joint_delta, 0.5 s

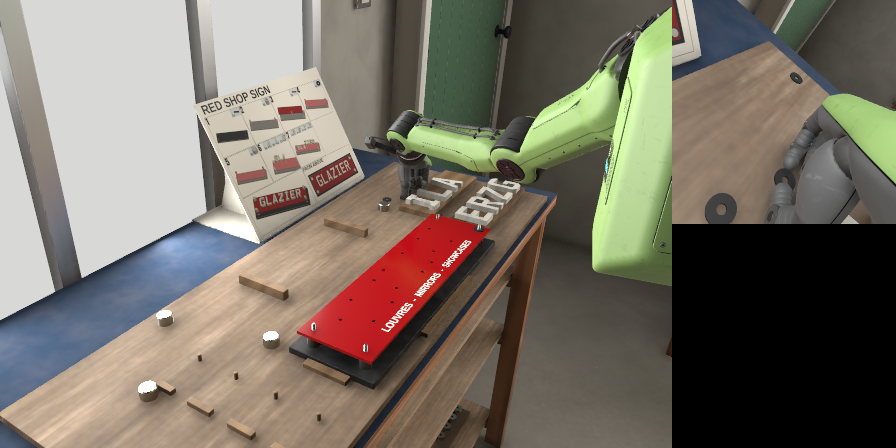R joints 32 42 46 -71 70, 483 -648 7, 0 0 -100, -2 -100 0, 7, tips 17 30 106, 18 61 107, 7 44 73, -10 40 65. Torso joints 739. Base. Camera 185 599 579, 32 -83 -45, -93 -36 1

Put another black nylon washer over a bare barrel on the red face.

R509510537433516493t501506498i501494498m500500495r500500494 B500500500
